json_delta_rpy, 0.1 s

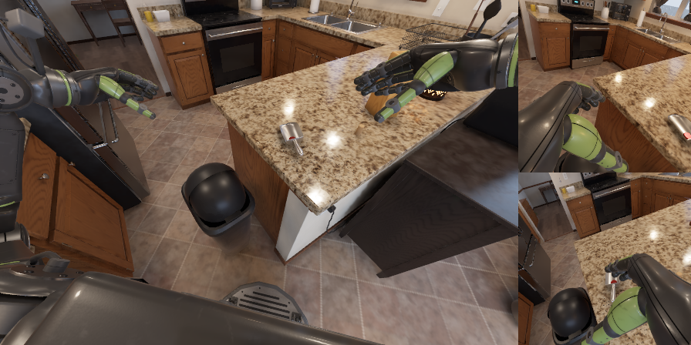R 437 -116 1223, -9 73 -67, 99 12 1, 96, tips 15 -12 123, 21 106 124, 4 106 125, -13 107 122, -28 104 102. L 448 359 1158, 39 -64 -66, -89 -45 -9, 93, tips 15 7 124, 21 -101 125, 4 -101 125, -12 -102 122, -28 -98 106. Camera 97 17 1380, 62 13 -77, 20 -98 0

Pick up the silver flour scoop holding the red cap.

{"right": {"position": {"x": -0.5, "y": 0.0, "z": 0.2}}, "left": {"position": {"x": 11.8, "y": -20.3, "z": -6.9}, "rotation": {"roll": 2.9, "pitch": -1.1, "yaw": -4.8}}}
